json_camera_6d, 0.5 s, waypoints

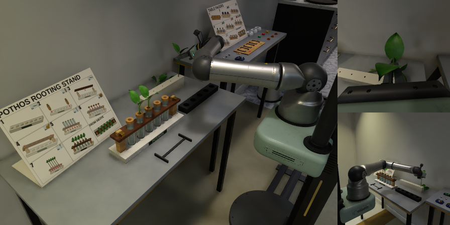R 61 -306 1435, -81 20 55, 40 -51 76, 4. Camera 1523, 0 -82 -57
{"arm": {"position": [0.061, -0.306, 1.435], "rotation": [-0.433, -0.839, -0.329, 0.400, -0.506, 0.765], "gripper": 0.004}}

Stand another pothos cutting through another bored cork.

{"arm": {"position": [0.052, -0.347, 1.363], "rotation": [-0.441, -0.836, -0.327, 0.400, -0.509, 0.762], "gripper": 0.000}}
